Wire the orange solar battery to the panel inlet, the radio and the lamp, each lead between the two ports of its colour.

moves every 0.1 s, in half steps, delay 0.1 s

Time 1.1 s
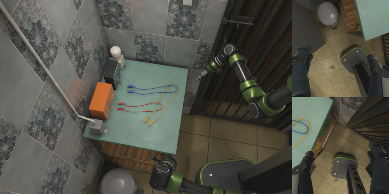C563 R585806439495599511591500541126t500425646i512574647m488574647e624746356 L512795297493600505562501579126t500575645i512426647m488426647e587730252

R502498499 L503498498
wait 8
Rt500501500i500499500m500499500 L502498499501500502500
R497496502504494500500t500509500i500491500m500491500 L503494498500500507500
R489494504511488498500t500512500i500488500m500488500 L504486495499498514500
R475488513519476496500t500511500i500489500m500489500 L511468491499496526500
R462484518526464493500t500510499i500490499m500490499 L517450485500496539500
R449478524534452491500t500511500i500489500m500489500 L526428477499494549500
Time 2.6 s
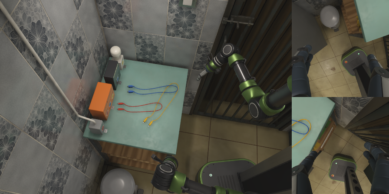C563 R583805440495599516589497546109t500436646i512562647m488562647e624746356 L512793297486599504561505579126t500575645i512426647m488426647e591733251

R437474524540444490500t500511500i500489500m500489500 L532410469497492558500
R427468523545438489500t500512500i500488500m500488500 L538396463497492558500
R419464521545436489500t500511497i500489496m500489496 L541390456497492558500
R414460517543434490500t500511493i500489492m500489492 L542386454497492553500
R410460510542434489500t500513486i500487485m500487485 L543386451497492549500
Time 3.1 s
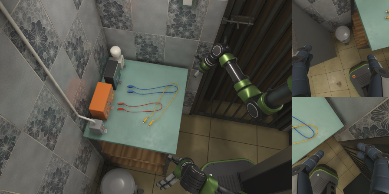C563 R570800446491591540564474572075t500453645i512545646m488545646e621745357 L518775291450586502550528582126t500575645i512426647m488426647e615743244

R408458502540434490500t500512486i500488487m500488487 L543386451496492544500
R406456496540434490500t500511491i500489492m500489492 L544388450498492543500
R404454488540432490500t500510496i500490497m500490497 L547390446497492542500
R403452482540432490500t500509499i500494499m500494499 L549392445496490544500
R402452473540432490500i500495499m500495499 L549398445496490547500
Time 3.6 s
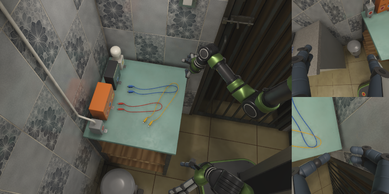C563 R549791447474577558522447582039t500471630i512527631m488527631e617745359 L526751281424565497534543584126t500575645i512426647m488426647e633746237

R400450467539432491500t500501500i500499500m500499500 L547406446497488549500
R400452458538432489500t500507496i500494498m500494498 L543424451496486547500
R401450452538432489500t500502500i500497500m500497500 L537444457496486544500
R403452444539432488500t500507496i500495498m500495498 L527466467497488537500
R406452437539432488500t500499501i500501501m500501501 L520482479498492527500
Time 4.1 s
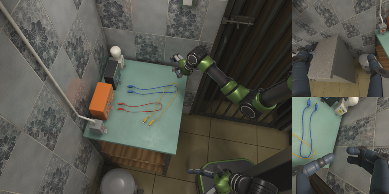C563 R528781440450564559480425564023t500480628i512520630m488520630e613744359 L534732270408537488511553584126t500575645i512426647m488426647e650745228

R408454429538432486500t500499501i500500501m500500501 L512494488499494517500
R411456423537432484500 L507498496
R417458417537432484500
R421458412537432484500
R426458409537434484500
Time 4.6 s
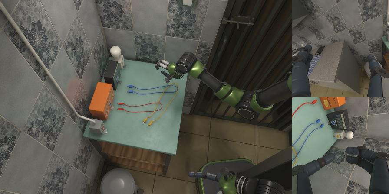C563 R508772426430555545449417523023t500479629i512520631m488520631e608744357 L536729268405525484500555584126t500575645i512426647m488426647e657743224

R430458404539434483500
R436460398539434483500
R441462395541434482500
R448464394540434481500
R454466392541436480500
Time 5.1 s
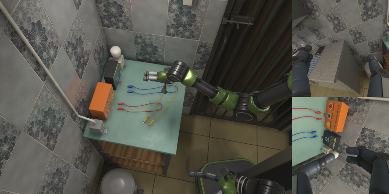C563 R492764405420555524440425473023t500479629i512520631m488520631e603743355 L536730268405525484500555584126t500575645i512426647m488426647e657743223

R460466391541436480500
R466468390541438480500
R473466390543438479500
R479466391546438479500
R484466393546440479500
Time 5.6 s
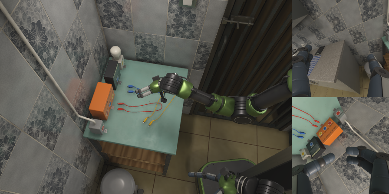C563 R484757382422563505454448428023t500479629i512520631m488520631e599742351 L536730268405525484500555584126t500575645i512426647m488426647e657743223

R490466394548440478500
R497466394549442477500
R502464398549444477500
R505466408546450479500
R507468419540458481500
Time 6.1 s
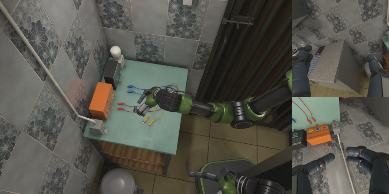C563 R481751360434575498485484402023t500479629i512520631m488520631e595741345 L536730268405525484500555584126t500575645i512426647m488426647e657743223

R508476439531468486500
R507482458524478490500
R505490478513486494500
hold
hold
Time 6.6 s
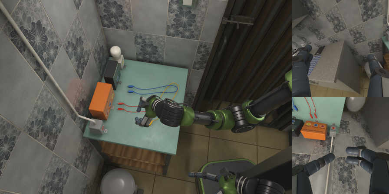C563 R483746348442581501508507401023t500479629i512520631m488520631e593740340 L536730267405525484500555584126t500575645i512426647m488426647e658743223

hold
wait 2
R504498500
R504496500 L504498500
hold
hold
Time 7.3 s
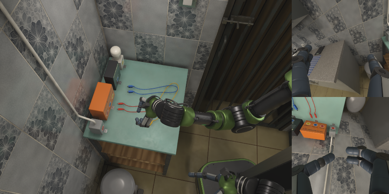C563 R483746347442582501509507401023t500479629i512520631m488520631e593740340 L537729267405525484500555584126t500575645i512426647m488426647e658743223

hold
hold
B502497499
B508489497
B516478493
B525467489
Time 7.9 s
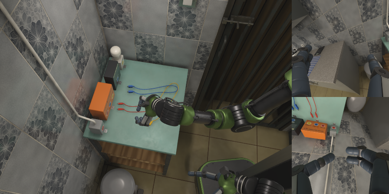C563 R482745349442581502508508401023t500479629i512520631m488520631e592740342 L535729269404525485500554584126t500575645i512426647m488426647e656743225

B531458486
B536451484
B537448484
B537449484
B533454485
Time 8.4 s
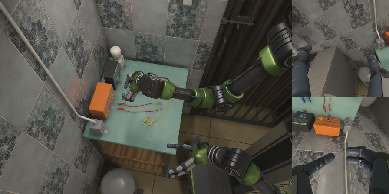C563 R465746382443582504503507400023t500479629i512520631m488520631e577740365 L514730299404525489505555584126t500575645i512426647m488426647e635743245

B528462487
B521471490
B513482494
hold
hold
